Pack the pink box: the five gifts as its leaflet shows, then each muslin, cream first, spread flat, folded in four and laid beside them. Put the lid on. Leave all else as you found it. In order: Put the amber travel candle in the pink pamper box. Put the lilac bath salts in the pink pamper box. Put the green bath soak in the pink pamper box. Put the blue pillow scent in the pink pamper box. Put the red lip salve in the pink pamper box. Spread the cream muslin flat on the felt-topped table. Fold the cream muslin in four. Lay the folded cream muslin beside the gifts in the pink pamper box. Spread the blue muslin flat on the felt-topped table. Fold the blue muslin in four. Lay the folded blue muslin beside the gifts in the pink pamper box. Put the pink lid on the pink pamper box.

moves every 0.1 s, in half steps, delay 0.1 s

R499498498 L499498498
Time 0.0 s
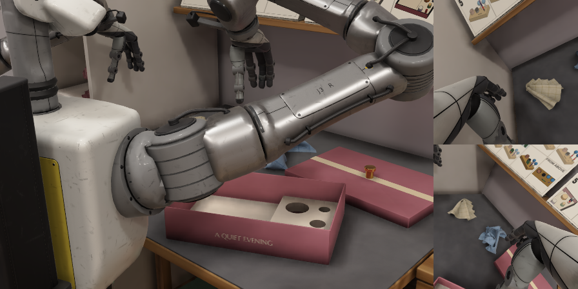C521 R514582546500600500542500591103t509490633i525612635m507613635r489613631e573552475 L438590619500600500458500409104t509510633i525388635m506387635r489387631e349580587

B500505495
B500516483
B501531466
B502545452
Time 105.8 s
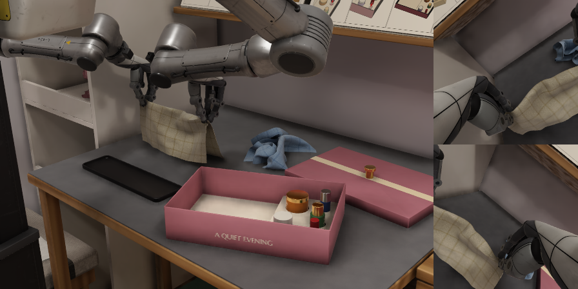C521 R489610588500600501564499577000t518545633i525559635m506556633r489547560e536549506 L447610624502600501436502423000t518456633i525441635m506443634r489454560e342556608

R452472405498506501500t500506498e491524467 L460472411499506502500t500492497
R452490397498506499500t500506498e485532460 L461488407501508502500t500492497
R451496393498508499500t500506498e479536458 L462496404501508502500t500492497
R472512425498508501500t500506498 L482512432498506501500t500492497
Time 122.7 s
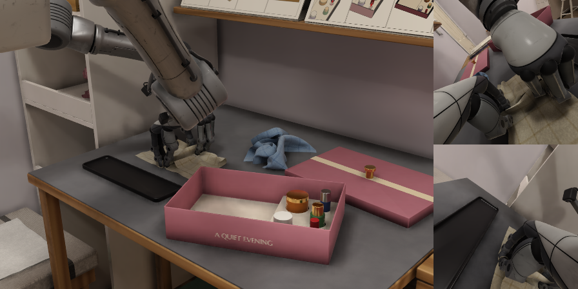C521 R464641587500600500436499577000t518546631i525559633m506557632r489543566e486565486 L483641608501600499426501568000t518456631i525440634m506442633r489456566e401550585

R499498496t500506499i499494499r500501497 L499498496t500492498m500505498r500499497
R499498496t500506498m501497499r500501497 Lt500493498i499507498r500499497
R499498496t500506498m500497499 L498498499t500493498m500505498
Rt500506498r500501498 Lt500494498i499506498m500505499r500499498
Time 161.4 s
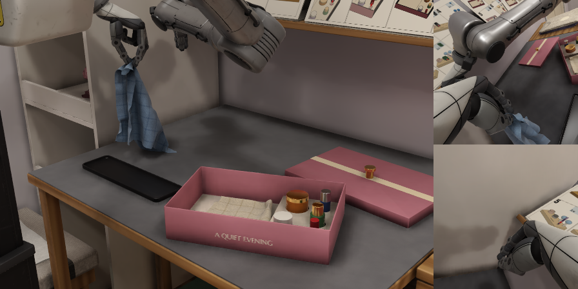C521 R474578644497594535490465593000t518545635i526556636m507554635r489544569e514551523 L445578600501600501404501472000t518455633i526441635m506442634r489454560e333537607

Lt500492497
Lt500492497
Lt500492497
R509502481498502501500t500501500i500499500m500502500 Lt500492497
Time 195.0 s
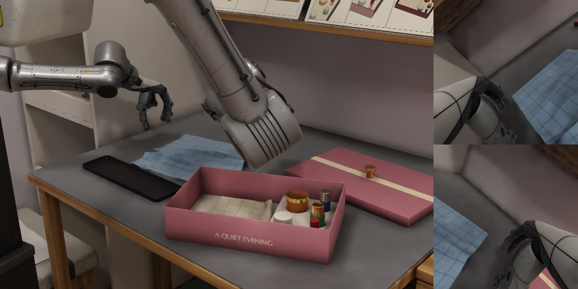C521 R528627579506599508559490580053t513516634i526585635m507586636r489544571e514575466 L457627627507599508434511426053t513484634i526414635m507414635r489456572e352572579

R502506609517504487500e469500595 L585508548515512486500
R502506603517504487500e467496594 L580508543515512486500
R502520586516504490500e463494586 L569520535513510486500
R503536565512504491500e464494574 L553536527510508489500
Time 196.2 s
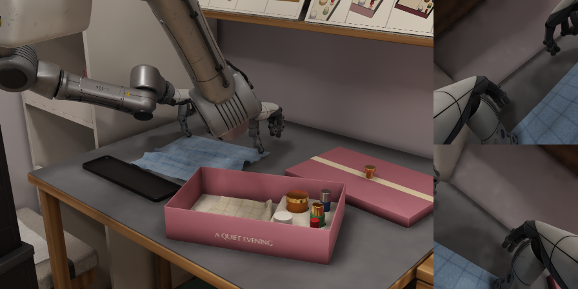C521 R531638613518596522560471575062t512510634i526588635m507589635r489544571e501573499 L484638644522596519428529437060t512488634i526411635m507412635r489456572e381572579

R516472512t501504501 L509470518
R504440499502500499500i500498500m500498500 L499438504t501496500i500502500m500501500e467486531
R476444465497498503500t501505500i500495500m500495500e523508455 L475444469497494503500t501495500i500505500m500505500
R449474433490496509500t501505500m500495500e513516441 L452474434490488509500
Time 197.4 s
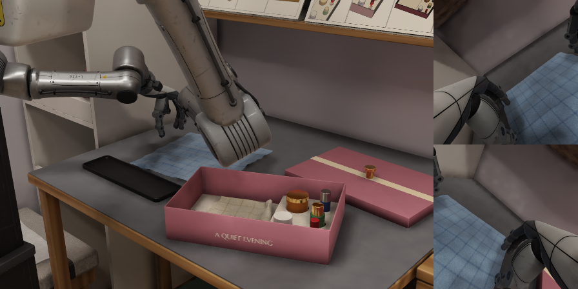C521 R511630585502600503558496581046t513520634i526582635m507582635r489543572e503579474 L463630618503600502441504419048t513482634i526417635m507417635r489457572e361576573

hold
R501500502 Li500501500
hold
L497498497
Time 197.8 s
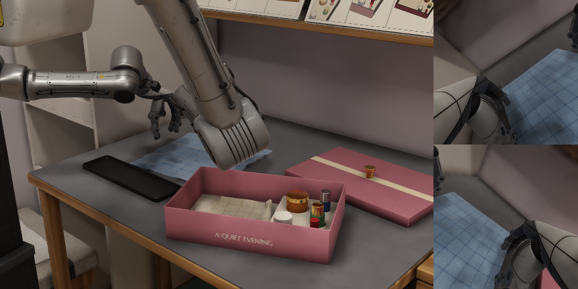C521 R509630583500600501557499582047t513519634i526583635m507583635r489543571e503580473 L462630616500600501442501418048t513482634i526417635m507417635r489456571e361577573

R497514495e503498503 L496514493
R495542495e497500503 L496540491500498500500
R495554497500498500500 L497554490
R495546497 L498546494
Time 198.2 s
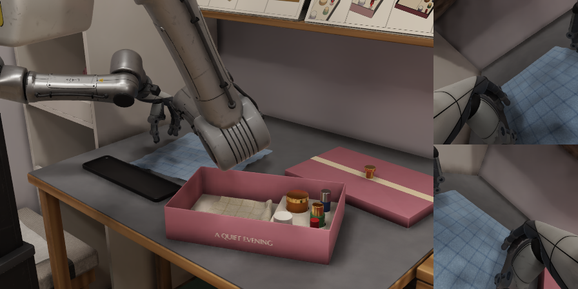C521 R508634582501600500557499582047t513519634i526583635m507583635r489543571e503579473 L461634615500600501443501418048t513482634i526418635m507417635r489456572e361577571

R498528499 L499530496
hold
Lt500499500
hold
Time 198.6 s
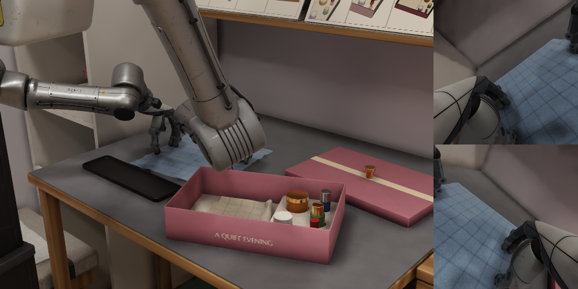C521 R508640582501600500557499582047t513519634i526582635m507583635r489543571e501580474 L461641614500600500443501418048t513481634i526418635m507417635r489456572e362578569

Rt501503500i500496500m500497500 Lt501497500i500503500m500503500
R499504498t501507500i500493500m500494500 Lt501493500i500507500m500507500
Rt502510500i500490500m500491500 Lt502490500i500510500m500510500
Rt502512500i500488500m500489500 Lt502488500i500512500m500511500
Rt502512500i500487500m500489500 Lt502488500i500512500m500511500
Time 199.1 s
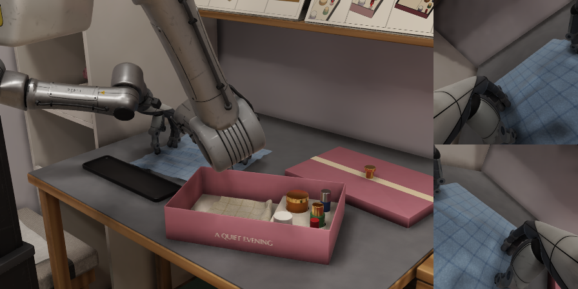C521 R508640582500600501557499582040t514521634i526578636m507577635r489543571e501580474 L461641614500600500443500418039t514479634i526423636m507424635r489456572e362578569

R500504500t500501500i500491500 Lt502488500i500506500m500507500
Rt501513497i499492498m500495498r500500498 Lt500500499i500505500m500505500
Rt502524492i498486495m499490496r500500497 Lt501491498i499504499m500502499
Rt504534488i497483494m499487494r500500497 Lt502478494i498510497m500508497r500500497
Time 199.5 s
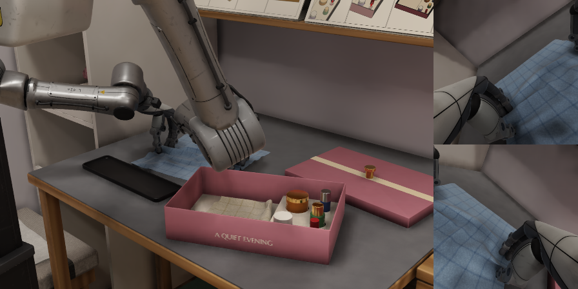C521 R508640583501600501557499582021t515529634i526568636m507566635r489543571e501580474 L461640614500600500443500418023t515473635i526434636m507434635r489456572e362578569

Rt502524490r500500497 Lt504467489i497515494m499513494
Rt501516493i498490497m500493497r500500497 Lt503469488i498514495m499513494r500500497
Rt501515493m500494498r500500497 Lt501482492r500500497
Rt500514495m500495499r500500497 Lt501484494i499509497m500505498r500500497
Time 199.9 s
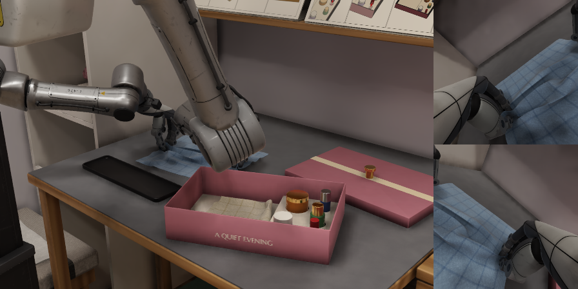C521 R508641582500600501557499582000t518547630i524560633m506557631r489543567e501580473 L461641614500600500443500418000t518456631i524442633m506443631r489456569e362578569

Rt500512496i499490497r500501497 Lt500486495r500500497
Rt500508498i499492498m500497500r500501497 Lt500489497i499508498m500504500r500499497
R499500498t499505499i500493499r500501497 Lt500493498i499507499m500503500r500499497
R499498498t500505499r500501498 L499498498t500494498r500499497
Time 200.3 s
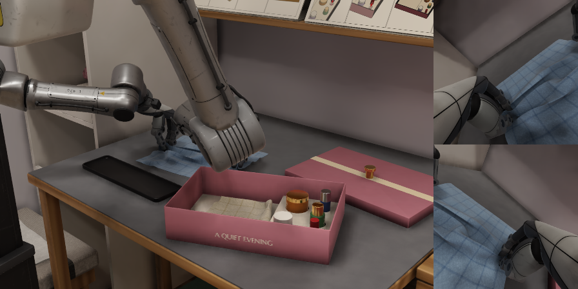C521 R508641582501600501557499582000t518546631i525560634m506557632r489544563e501580473 L461641614500600501443501418000t518455631i525442634m506444632r489456565e362578569

Rt500505499m500498500r500501498 L499498498t500493498r500499497
Rt500506499r500502499 Lt500493498
Rt500505498 Lt500493498r500499498
Rt500505498i499494498m500497499 Lt500494498m500502499
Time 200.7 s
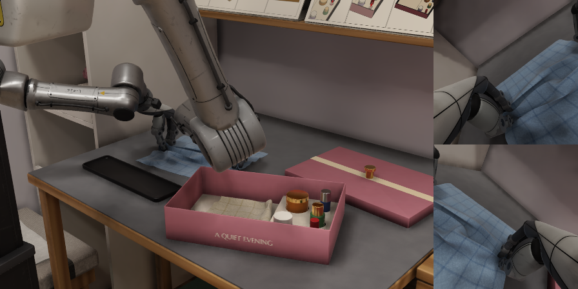C521 R508641582501600501557499582000t518545632i526559635m506557634r489546560e501580473 L461641614500600501443501418000t518457632i525443635m506444633r489454561e362578569

Rt500505498 Lt500494498
Rt500505498 Lt500494498
Rt500505498 Lt500494498
Rt500505498 Lt500494498
Rt500505498 Lt500495498
Rt500505498 L500500500t500495499m500502500
Rt500505498 Lt500495499
Rt500506498 L500500500t500494498
Rt500506498 Lt500494498
Rt500506498 Lt500494498m500503499
R500494500t500506498 L500494500t500494498
R499466498t500506498 L499468498t500494498
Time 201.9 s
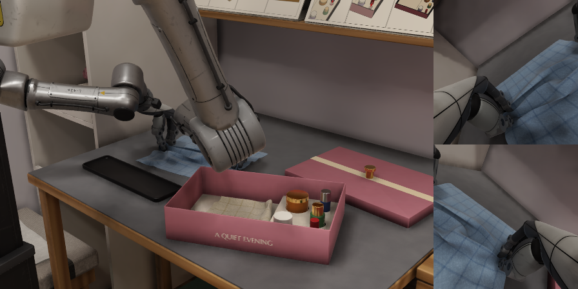C521 R508641582500600501557499582000t518545632i526558635m507556633r489547560e501580473 L461641614500600501443501418000t517457633i525443635m506445634r489454560e362578569

R497436497t500506498 L497436497t500494498
R491416490t500506498 L493416489t500494498e484490519
R487408481t500506498 L487408481t500493498e482490519
R480402472t500506498 L480402470t500493498e481492513
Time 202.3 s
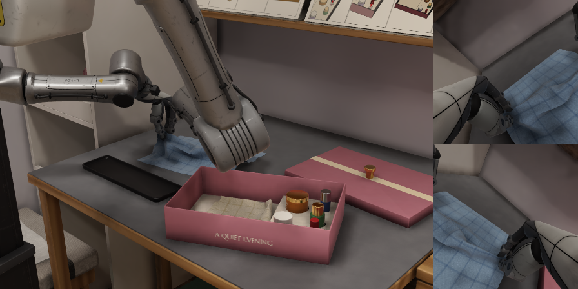C521 R507630582500600501557499582000t518544632i526558635m507556633r489547560e503580472 L461630614501600501443501418000t517457633i525443635m506445634r489454560e360577571

R474402463t500506498e511496489 L474402463t500493498e479494508
R457414455500504500500t500506498e496502486 L461414461500502500500t500493498e468492504
R441432447498508501500t500506498e476510486 L448432460500508500500t500493498
R421458442498512501500t500506498e450520484 L436458461499512502500t500493498
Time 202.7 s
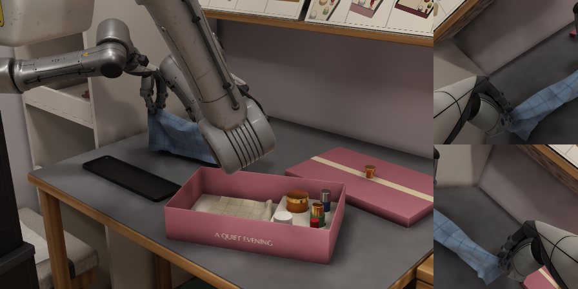C521 R502610575501600502557498582000t518545632i526558635m507556633r489547560e504579468 L455611607501600501443502418000t517457633i525443635m506445634r489454560e354576572

R408482442498516499500t500506498e435524480 L428482463499516502500t500493498
R404496443498518499500t500506498e425524481 L427496466498518501500t500493498
R414504450498516501500t500506498e429520482 L437504473500518500500t500493497i499506498
R463528487498510501500t500506498e466510497 L481526505t500493497
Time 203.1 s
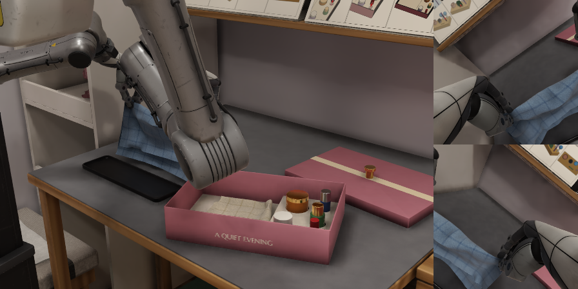C521 R484605563501600501566498575000t518545632i526558635m507556633r489547560e492584463 L442605600501600501434501425000t517457633i525443635m506445634r489454560e338573571

R518554528t500506498e504500515 L526552537t500493497
R553568552t500506498e523494525 L554566554t500493498
R558570555t500506498e526492526 L558570555498500501500t500493498
R553568550t500506498e526492526 L553568550t500493498
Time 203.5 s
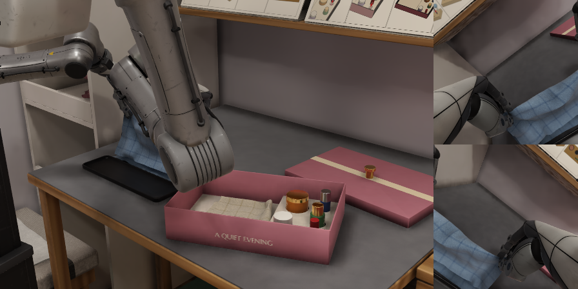C521 R484614566501600500569499572000t518545632i526558635m507556633r489547560e490585465 L443614605501600501431501428000t517457633i525444635m506445634r489454560e338572572

R547566545t500506498e522492529 L547564545t500493498
R545562544t500506498e521492532 L544560542t500493497
R544558542t500506498 L544556542t500493497
R544550540t500506498 L544548542t500493497i499506498
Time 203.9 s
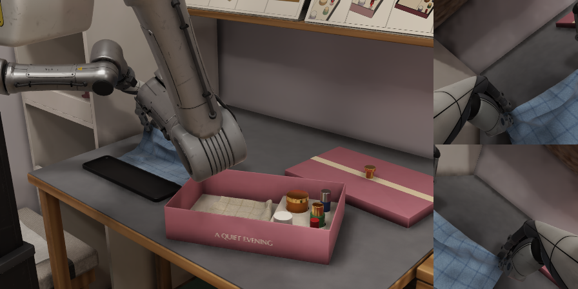C521 R494628576501600499569500572000t518545632i526558635m507556633r489547560e494583471 L453629616500600500431500428000t517457633i526443635m506445634r489454560e350574575

R541542539t500506498 L541540539t500493498
R537530538t500506498 L538530535t500492498
R534520534t500506498 L533520533t500492498
R520510520t500506498 L522510519t500492498
